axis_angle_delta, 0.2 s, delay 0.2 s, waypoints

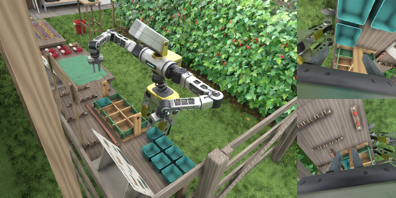R 360 -347 243, 0 0 -100, -98 21 0, 28. L 309 300 147, -1 -35 -94, 100 -6 1, 95. Base. Camera 993 1016 1105, -52 -60 -61, -78 63 4

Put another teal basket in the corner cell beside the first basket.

right position: 0.0 0.0 0.0; rotation: -0.68 0.01 -0.73 0.1
left position: -0.1 0.8 -4.8; rotation: 0.71 -0.16 -0.69 0.7
base: 0.0 0.0 0.0
